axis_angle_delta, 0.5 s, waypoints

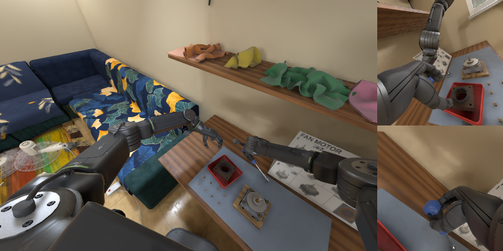R 612 -162 133, 1 0 -100, 89 -45 1, 26, tips 12 16 105, 21 55 106, 5 55 105, -8 34 52, -18 33 47. L 532 33 212, -22 -37 -90, -13 93 -35, 49, tips 13 -8 104, 20 -70 106, 5 -70 105, -8 -34 55, -18 -33 50. Base. Camera 132 27 753, 66 23 -71, 33 -94 0

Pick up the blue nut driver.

right position: -4.4 -8.3 7.4; rotation: 0.02 1.00 -0.08 0.5; gripper: 1.1; thumb: 0.2 0.6 -0.1; index: -0.1 -0.3 -0.1; middle: 0.0 -0.2 -0.1; ring: 0.0 0.1 -0.1; little: 0.0 0.1 -0.1
left position: 0.0 0.0 0.0; gripper: 5.0; thumb: 0.0 0.0 0.0; index: 0.0 0.0 0.0; middle: 0.0 0.0 0.0; ring: 0.0 0.0 0.0; little: 0.0 0.0 0.0
